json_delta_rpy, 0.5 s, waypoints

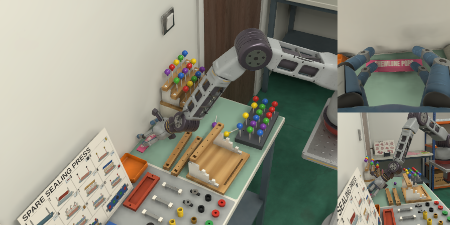R 957 326 48, 77 -6 -64, -7 -100 1, 74, tips 19 -45 147, 18 45 147, -18 45 147, -18 -45 147. Base. Camera 158 1352 1350, 41 -61 -68, -86 -51 -7

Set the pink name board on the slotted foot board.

{"arm": {"position": {"x": -10.9, "y": 0.0, "z": -19.4}, "grip": 0.59, "thumb": {"thumb_x": 0.0, "thumb_y": 0.1, "thumb_z": 0.0}, "index": {"index_x": 0.0, "index_y": 0.4, "index_z": 0.0}, "middle": {"middle_x": 0.0, "middle_y": 0.0, "middle_z": 0.1}, "ring": {"ring_x": 0.0, "ring_y": -0.4, "ring_z": 0.0}}}
